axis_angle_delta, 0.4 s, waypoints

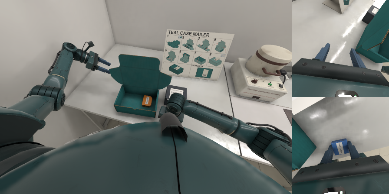R 349 -61 773, -1 0 -100, -20 -98 0, 44. L 597 345 898, 29 -71 -64, -93 -37 -1, 65. Base. Head 11 54. Camera 101 13 1339, 58 11 -81, 18 -98 0

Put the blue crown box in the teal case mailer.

right position: 0.1 0.3 4.7; rotation: -0.08 0.21 -0.97 0.5; gripper: 3.5
left position: 0.0 0.0 0.1; rotation: -0.88 -0.29 -0.38 0.5
base: 0.0 0.0 0.0
